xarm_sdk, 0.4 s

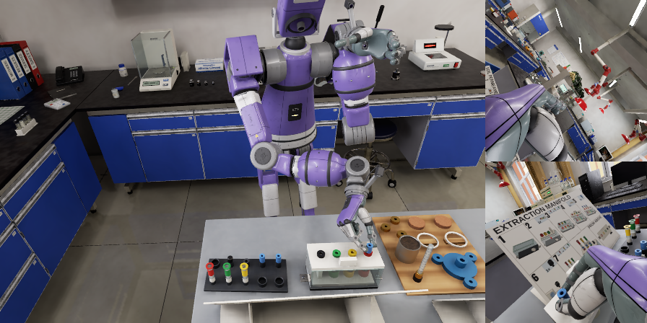R 593 16 982, 79 22 -57, 27 -96 0, 5, tips 15 33 125, 16 62 125, 7 45 63, -10 42 56. L 456 3 1468, 68 -73 7, -73 -68 -4, 96, tips 15 12 123, 21 -106 124, 4 -106 125, -13 -107 122. Base. Camera 1079 -380 1670, -81 13 -58, 20 98 -7
right.set_servo_cartesian([592.5, 16.3, 981.9, -179.9, -55.0, 15.5])
right.set_gripper_position(48)
right.move_thumb(15.0, 32.8, 124.7)
right.move_index(15.5, 61.7, 125.4)
right.move_middle(6.5, 44.8, 62.7)
right.move_ring(-9.9, 42.1, 56.0)
left.set_servo_cartesian([455.7, 3.4, 1467.6, -27.3, -85.2, 160.0])
left.set_gripper_position(850)
left.move_thumb(15.1, 12.0, 123.1)
left.move_index(21.1, -105.7, 124.2)
left.move_middle(4.0, -106.2, 125.3)
left.move_ring(-12.5, -106.9, 121.5)
base.move(0.0, 0.0, 0.0)

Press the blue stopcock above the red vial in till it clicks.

right.set_servo_cartesian([589.3, 29.2, 1000.7, -179.9, -54.9, 15.5])
right.set_gripper_position(121)
right.move_thumb(14.9, 26.6, 124.7)
right.move_index(15.5, 67.0, 125.4)
right.move_middle(6.5, 44.3, 67.3)
right.move_ring(-9.9, 41.1, 61.2)
left.set_servo_cartesian([455.7, 3.6, 1467.7, -27.3, -85.3, 160.0])
base.move(-0.1, -0.2, 0.0)
